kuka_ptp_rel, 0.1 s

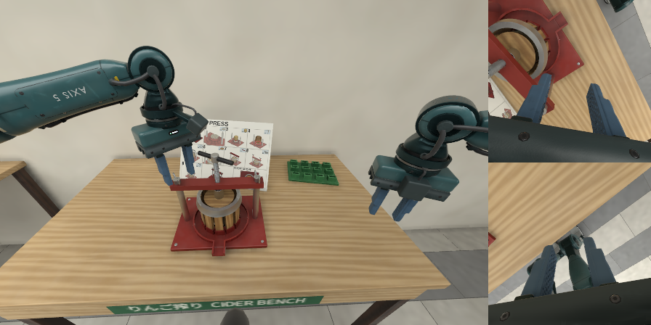R joints 131 72 -122 120 -76 92 71, 366 -324 249, 0 -1 -100, -45 -89 1, 34. L joints 105 35 -84 99 -74 102 -70, 438 128 312, -1 -1 -100, -68 73 0, 44. Torso joints 407. Base. Head -2 34. Camera 118 -4 554, 83 -3 -56, -4 -100 0

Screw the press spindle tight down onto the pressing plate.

END
